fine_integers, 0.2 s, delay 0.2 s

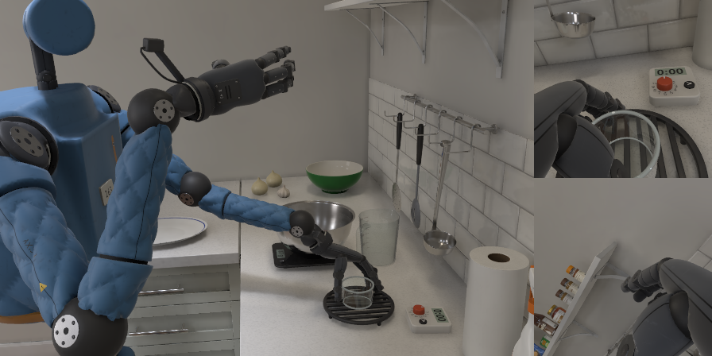R 430 -179 647, 22 96 16, 97 -23 6, 96, tips 17 -13 122, 29 106 124, 6 107 125, -18 107 121. L 668 68 53, 15 -42 -89, -95 -32 0, 96, tips 17 9 123, 29 -106 124, 6 -104 125, -17 -101 121. Camera 418 -1027 702, 3 96 -29, 100 -5 -5
42972,-17877,64657,-12180,-10282,-15042,9600,1684,-1268,12194,2905,10594,12350,560,10698,12462,-1797,10678,12109,66759,6842,5282,22938,-16494,5442,9600,1705,932,12263,2905,-10586,12353,560,-10408,12468,-1748,-10139,12113

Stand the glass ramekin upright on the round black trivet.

42970,-17875,64652,-12181,-10296,-15046,9600,1682,-1267,12194,2905,10593,12350,560,10697,12462,-1797,10676,12109,66552,7322,6321,22933,-16492,5442,9600,1708,1187,12211,2893,-10524,12342,560,-10732,12469,-1758,-10744,12112
